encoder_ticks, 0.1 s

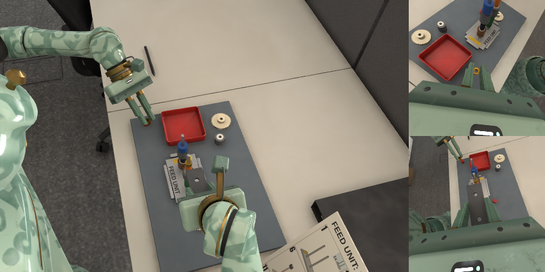R joints 77 50 -42 133 -119 89 -23, 473 -97 197, 23 67 -71, 95 -33 0, 35. L joints 72 67 -57 113 -90 72 -69, 511 200 91, 9 -71 -70, -99 -11 -1, 14. Torso joints 151. Camera 264 -371 866, 35 46 -81, 82 -57 3
2920,2617,1575,3559,698,3063,1781,35,2872,2810,1395,3339,1020,2863,1264,14,151

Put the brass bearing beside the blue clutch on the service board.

2920,2617,1575,3559,698,3063,1781,0,2816,2810,1381,3316,1022,2812,1229,0,151
